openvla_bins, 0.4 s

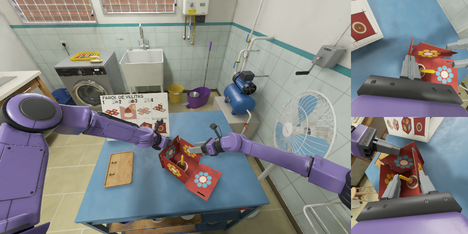R 99 159 701, -74 25 63, 58 -24 78, 50. L -29 139 741, 50 27 83, 78 29 -56, 1. Base. Camera 1518, 0 -74 -67

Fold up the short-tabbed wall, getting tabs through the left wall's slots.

128 129 128 129 128 128 136 128 128 128 128 128 128 0 128 128 128
